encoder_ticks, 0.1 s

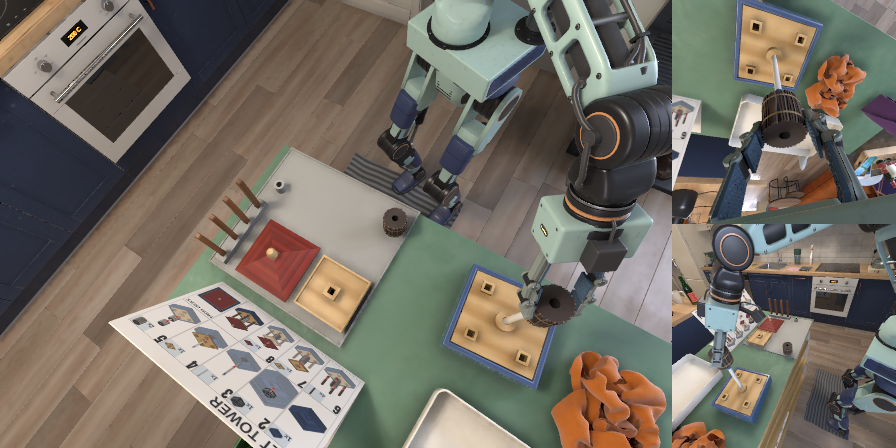R joints -35 35 32 73 -25 52 14, 435 558 302, 26 36 -90, -81 58 -1, 55. Torso joints 405. Base. Camera 679 473 879, -13 -35 -93, -78 62 -13
1653,2442,2407,2878,1767,2634,2209,55,405,0,0,2048

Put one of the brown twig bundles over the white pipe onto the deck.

1654,2441,2406,2888,1767,2626,2210,45,405,0,0,2048
